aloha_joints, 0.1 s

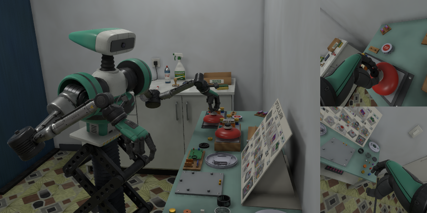R joints -5 69 32 128 70 -82 21, 430 -363 192, 0 0 -100, 100 9 0, 49, tips 15 14 124, 24 79 125, 6 79 125, -10 40 66, -21 39 60. L joints -12 47 34 123 20 -104 66, 357 542 84, 1 0 -100, -27 -96 0, 22, tips 15 -28 125, 24 -66 126, 6 -65 125, -10 -40 66, -21 -39 59. Torso joints 239. Base. Camera 995 -1192 648, -48 83 -28, 88 48 -7
[-0.209, 0.817, 0.588, 2.140, 0.347, -1.807, 1.152, 0.23, 0.015, -0.028, 0.125, 0.024, -0.066, 0.126, 0.006, -0.065, 0.125, -0.010, -0.040, 0.066, -0.021, -0.039, 0.059, -0.083, 1.203, 0.553, 2.227, 1.223, -1.434, 0.360, 0.51, 0.015, 0.014, 0.124, 0.024, 0.079, 0.125, 0.006, 0.079, 0.125, -0.010, 0.040, 0.066, -0.021, 0.039, 0.060, 0.239, 0.000, 0.000, 0.000]

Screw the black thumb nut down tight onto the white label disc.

[-0.283, 0.791, 0.664, 2.165, 0.410, -1.697, 0.990, 0.17, 0.016, -0.034, 0.123, 0.023, -0.063, 0.125, 0.006, -0.063, 0.124, -0.010, -0.040, 0.064, -0.021, -0.039, 0.058, -0.085, 1.199, 0.558, 2.230, 1.223, -1.438, 0.358, 0.52, 0.015, 0.014, 0.124, 0.024, 0.079, 0.125, 0.006, 0.079, 0.125, -0.010, 0.040, 0.066, -0.022, 0.039, 0.059, 0.239, 0.000, 0.000, 0.000]
